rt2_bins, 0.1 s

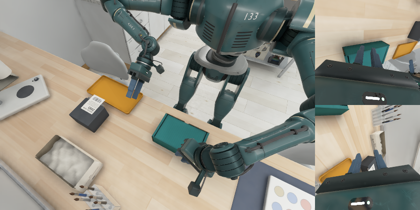R 471 -231 156, 83 3 -55, 55 -1 83, 38. L 578 45 102, -4 -47 -88, -16 -87 47, 20. Base. Camera 730 66 646, -45 -31 -83, -50 86 -5

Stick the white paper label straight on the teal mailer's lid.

0 127 109 128 125 117 128 178 128 128 131 130 123 114 208 128 128 128
